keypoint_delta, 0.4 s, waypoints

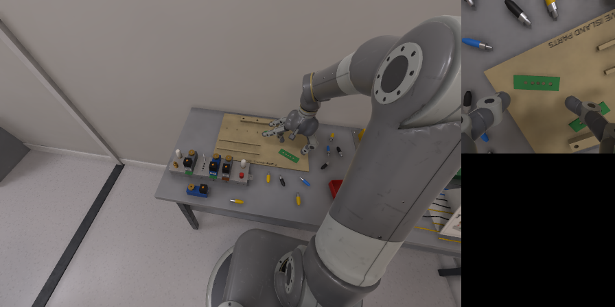R 256 639 483, 0 100 0, -79 0 62, 75, tips 0 -50 176, 30 119 162, 0 48 178, -30 124 157. Camera 731, 0 83 56, 100 0 0

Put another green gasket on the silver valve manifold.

R500560500503499498496499504t500499500i500506494m500500500r500500500
